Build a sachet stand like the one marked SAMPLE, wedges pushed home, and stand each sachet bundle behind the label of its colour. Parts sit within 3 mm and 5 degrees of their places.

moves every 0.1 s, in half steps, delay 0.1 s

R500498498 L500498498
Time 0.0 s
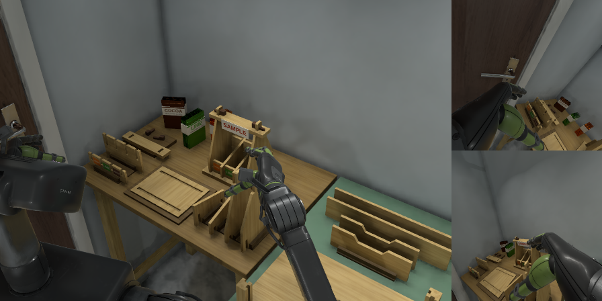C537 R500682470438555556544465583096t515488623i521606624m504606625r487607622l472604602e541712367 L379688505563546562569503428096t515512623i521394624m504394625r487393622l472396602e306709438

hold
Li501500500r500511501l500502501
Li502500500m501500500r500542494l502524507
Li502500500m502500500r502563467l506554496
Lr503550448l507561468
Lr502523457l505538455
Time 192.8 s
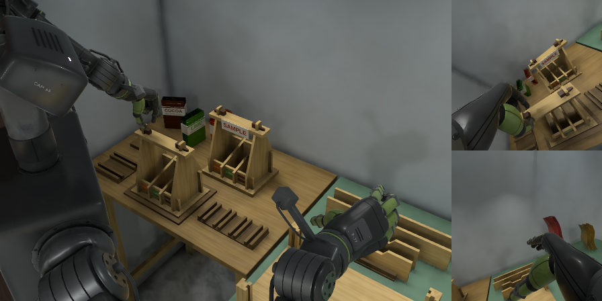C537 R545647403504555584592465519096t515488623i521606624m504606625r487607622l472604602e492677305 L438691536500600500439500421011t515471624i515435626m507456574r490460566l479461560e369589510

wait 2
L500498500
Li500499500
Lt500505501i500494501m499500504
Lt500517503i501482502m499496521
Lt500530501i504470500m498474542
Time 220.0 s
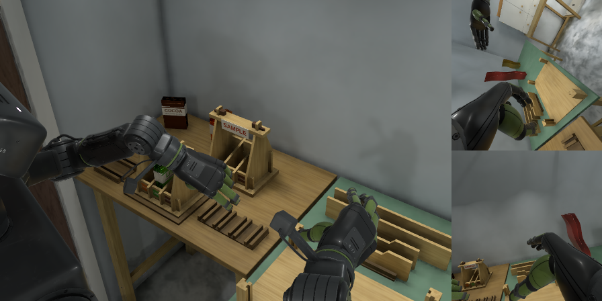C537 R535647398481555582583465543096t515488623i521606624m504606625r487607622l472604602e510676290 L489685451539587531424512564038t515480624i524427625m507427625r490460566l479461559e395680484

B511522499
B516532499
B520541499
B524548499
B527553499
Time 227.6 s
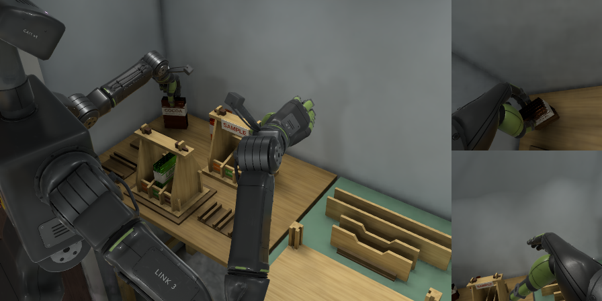C537 R520647473482555582584465542096t515488623i521606624m504606625r487607622l472604602e494676364 L443730629499600500484499401028t515475624i524432626m506432625r490460563l479461557e386690552

L500490498l500500498
L500476498r500500497l500500498
L498464498
L498462498m500510496r500499497l500499498
L498470498
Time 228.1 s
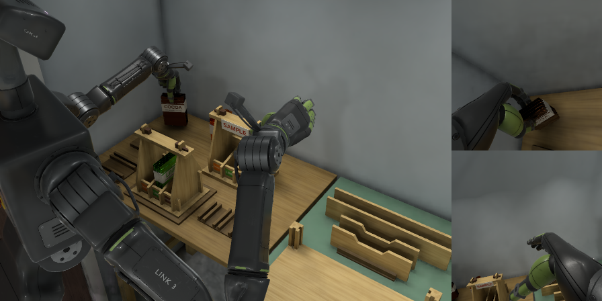C537 R520647473482555582584465542096t515488623i521606624m504606625r487607622l472604602e494676364 L443725629499600500484500401028t515475624i524432626m506432625r491460559l479460554e386689552

L498482498
Lr499499499l500499498
hold
hold
L493478485500502500500r500499499
L485456469
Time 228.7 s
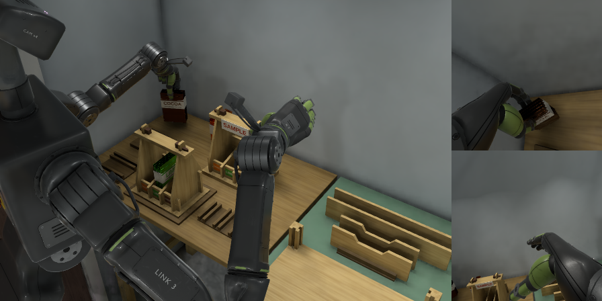C537 R520647473482555582584465542096t515488623i521606624m504606625r487607622l472604602e494676364 L443722629499600500484499401028t515475624i524433626m507432625r490458557l478459551e386688553

L482440447500508498500
L488434429500512498500
L498436416500518500500
L507442410498522500500
L515452409498526500500
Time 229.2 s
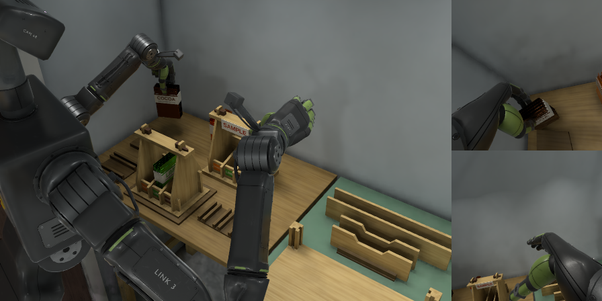C537 R520647473482555582584465542096t515488623i521606624m504606625r487607622l472604602e494676364 L441708614500600500475501403027t515475624i524433626m507432625r490457556l478459551e378692551

L522458405498528500500
L527466402498530502500e505506495
L534470402498532500500
L538476403498532500500
L542480403500534500500
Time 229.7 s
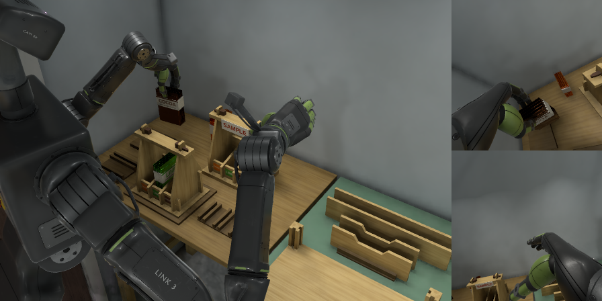C537 R520647473482555582584465542096t515488623i521606624m504606625r487607622l472604602e494677364 L447697589500600500451500413027t515475624i524433626m507432625r490457556l478459551e378695549

L544486404500534500500
L545492406498534500500
L547496408498536500500
L550500409500536500500
L554504412500536500500
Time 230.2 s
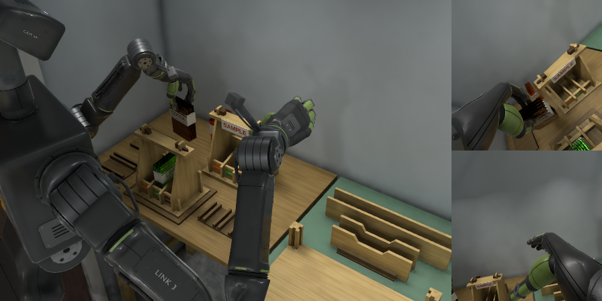C537 R520647473482555582584465542096t515488623i521606624m504606625r487607622l472604602e494677364 L460695564499600500426500433027t515475624i524433626m507432625r490457556l478459551e386697545

L557510416500536500500
L558518420500536500500
L558524422500536498500
L562530427498534498500
L565538434500534500500
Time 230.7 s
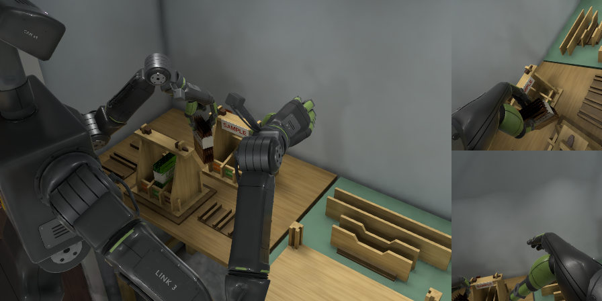C537 R520647473482555582584465542096t515488623i521606624m504606625r487607622l472604602e494677364 L476699541499600501408500461027t515475624i524433626m507432625r490457556l478459551e396699539

L566548445500532500500
L565558459500530498500e519494492
L561570478500524498500e511488506
L555576498500518498500e511486512
L542570513500510498500e507486513
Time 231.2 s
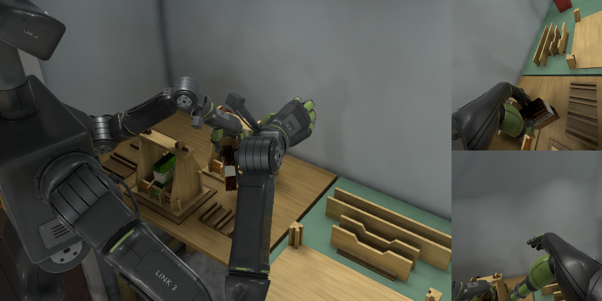C537 R521647473482555582584465542096t515488623i521606624m504606625r487607622l472604602e494676364 L494713527499600501401499489027t515475624i524433626m507432625r490457556l478459551e403698535

L527554521500504498500e504492507
L512530516
L502510508
hold
hold
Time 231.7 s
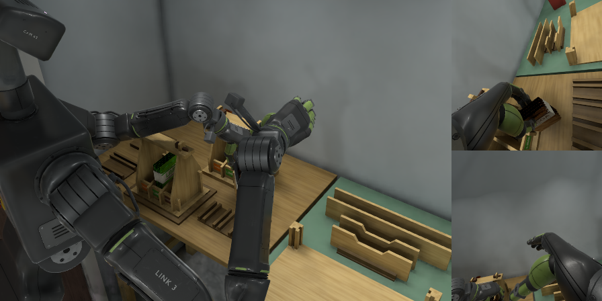C537 R520647473482555582584465542096t515488623i521606624m504606625r487607622l472604602e494677364 L501725529499600501400500494028t516475624i524433626m507433625r490457556l478459551e405696536

hold
L495508507501502496500
L494512510503504493500
L492518510503504493500t499478494m499508497
L492522512503502493500
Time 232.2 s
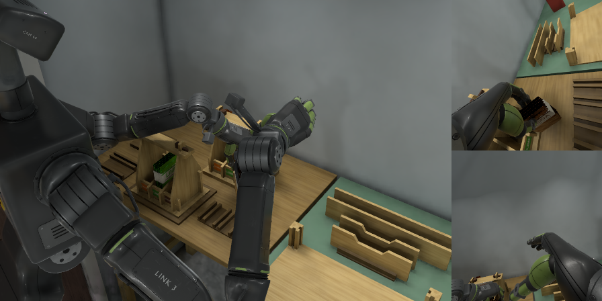C537 R520647472482555582584465542096t515488623i521606624m504606625r487607622l472604602e494677365 L502726529502600501400502496027t517475624i524432626m507433625r490457556l478459551e404696537

L494524511
L494526511t500478494m500509497
L494528511
hold
hold
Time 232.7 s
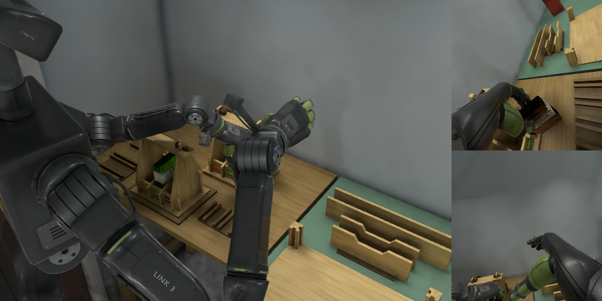C537 R520646472482555582584465542096t515488623i521606624m504606625r487607622l472604602e494677365 L502726530507600502400507497027t517475624i524433625m507433625r490457556l478459551e402697537

L501500504500500500500
hold
hold
L497502503
hold
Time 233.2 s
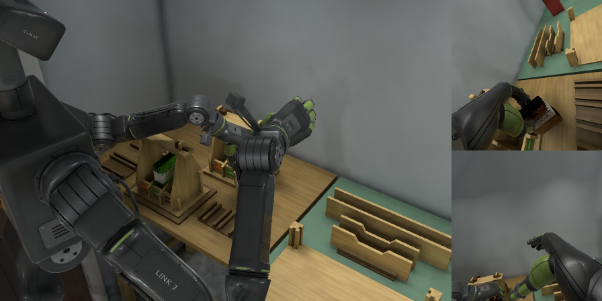C537 R521647473482555582584465542096t515488623i521606624m504606625r487607622l472604602e494677365 L502726530506600502400506498028t517476624i524432626m507433625r490457556l478459551e402697537

L498496498500500500500
L498496500
hold
hold
hold
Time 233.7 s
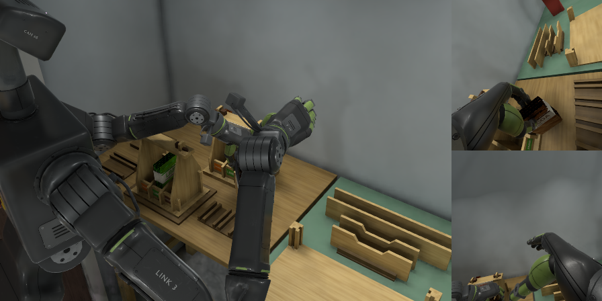C537 R521647473482555582584465542096t515488623i521606624m504606625r487607622l472604602e494677365 L502726530506600502400506498028t517476624i524432626m507433625r490457556l478459551e402697537

hold
L498498500t501484496i498508498m499506498
Lt500495499i500502499m500502499
Lt500501500i500499500m500499500
Lt500503500i501497500m500497500
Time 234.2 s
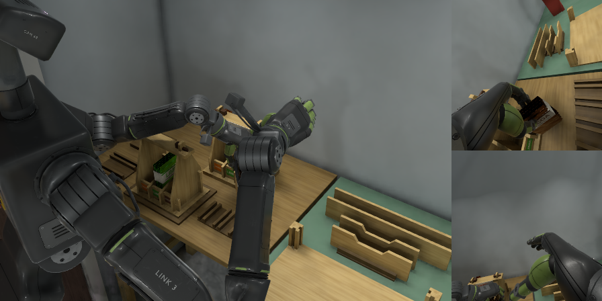C537 R520647473482555582584465542096t515488623i521606624m504606625r487607622l472604602e494677364 L502726530506600502400506497029t517476625i524432625m507433625r490457556l478459551e402697537

Lt500504500i500495500m500495500
Li500496500
hold
Lt500501500
hold
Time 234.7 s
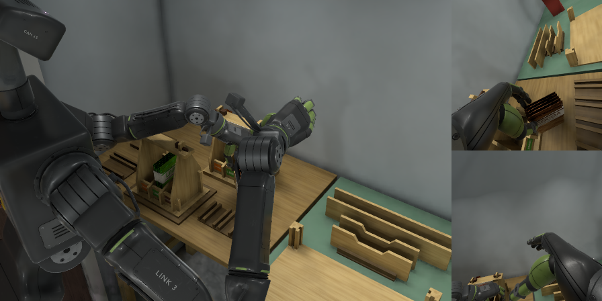C537 R520647473482555582584465542096t515488623i521606624m504606625r487607622l472604602e494677364 L502726530506600502400506498039t517481625i524427626m507427625r490457556l478459551e402697537

Li500499500r500500501l500500501
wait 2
L496498499
L492494492502500502500
L488488484
L490472475
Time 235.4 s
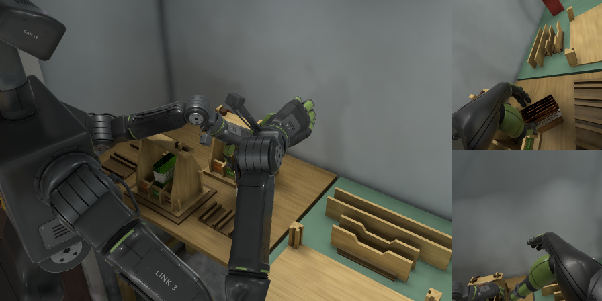C537 R520647473482555582584465542096t515488623i521606624m504606625r487607622l472604602e494677364 L502725529506600503400506498040t517481625i525426626m507427625r490458557l478458552e402697537

L494460475t499499500i500501500r500502503l501502502
L496470482i499501500r500502504l500501503
L498488492r500501503l501502504
L498496498t499499500m500499500r500500502l500501505
Lr500500502
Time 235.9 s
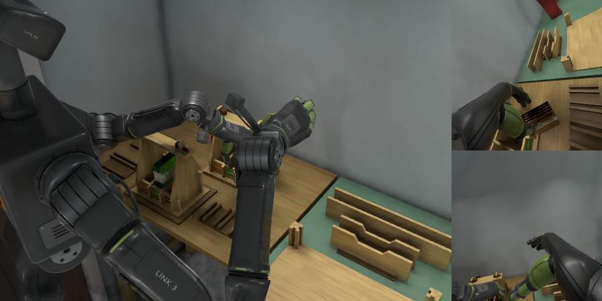C537 R520647473482555582584465542096t515488623i521606624m504606625r487607622l472604602e494677364 L501719524505600503400505498038t516480625i524427626m507427625r490459561l478460555e404697536

Lr500500502
Lr500500502l501500502
Lr500500502
Lr500500502
L497498503r500500502
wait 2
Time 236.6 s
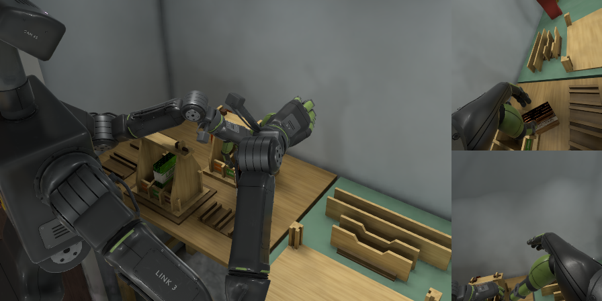C537 R520647473482555582584465542096t515488623i521606624m504606625r487607622l472604602e494677364 L501719524505600503400505498038t515480625i524427626m507426625r490459565l479461560e404697536

hold
B498496500
B493484500
L497498497 B487470500
B482460499
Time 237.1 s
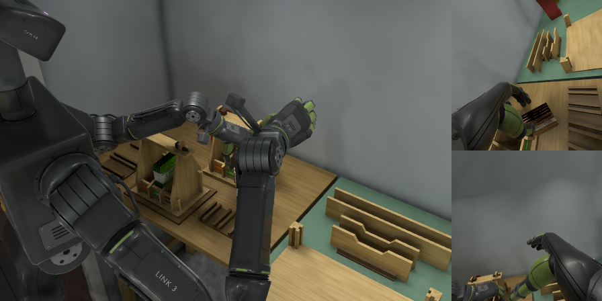C537 R521647470482555581584465542096t515488623i521606624m504606625r487607622l472604602e495677361 L501720522506600502400506498038t515480625i524427626m507426625r490459566l479461560e404697533

B480458499
B482462499
B487472499
B494487500
hold
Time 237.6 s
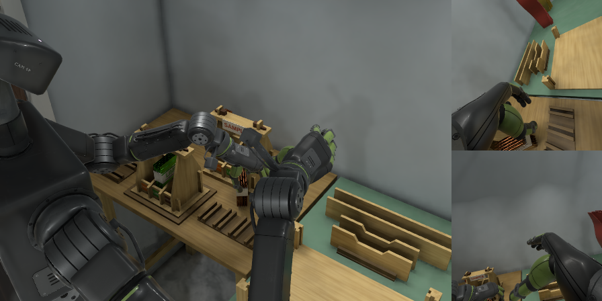C537 R527647445482554582584465541096t515488623i521606624m504606625r487607622l472604602e499677340 L507719497505600504400505498038t515480625i524427626m507426625r490459566l479461560e409697512

hold
hold
hold
hold
hold
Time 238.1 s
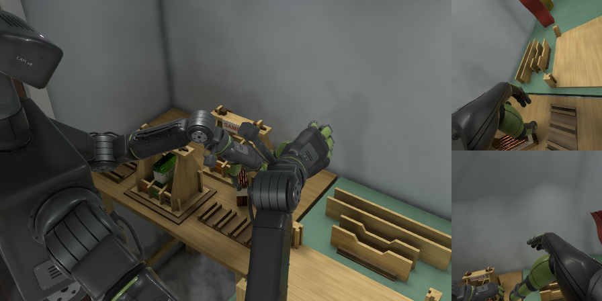C537 R526647448482555582584465542096t515488623i521606624m504606625r487607622l472604602e499677340 L506719500505600503400505498038t515480625i524427626m507426625r490459566l479461560e409697512

hold
hold
hold
L495480503503504495500t500503500i500497500m500497500
L493458506508510488500
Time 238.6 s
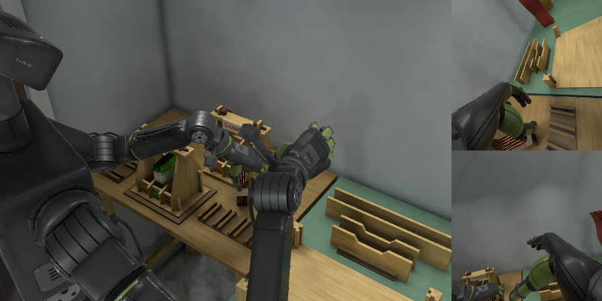C537 R526647448482555582584465542096t515488623i521606624m504606625r487607622l472604602e499677340 L506719500506600503400506498038t515480625i524427626m507426625r490459566l479461560e409697512

L484440522513516483500
L477430542516520480500
L471430564516522480500
L466438577517522484500
L462448586517520486500
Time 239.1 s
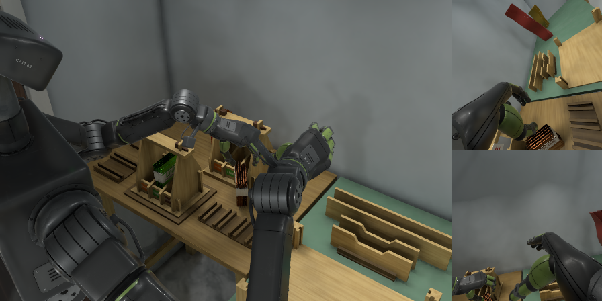C537 R526647448482555582584465542096t515488623i521606624m504606625r487607622l472604602e499677340 L502703511523596514404521516044t515482625i524424626m507423625r490459566l479461560e402693520

L462454588517518486500
L461460591516516488500
L459464593517514492500
L460468595517514492500
L460472595517514492500
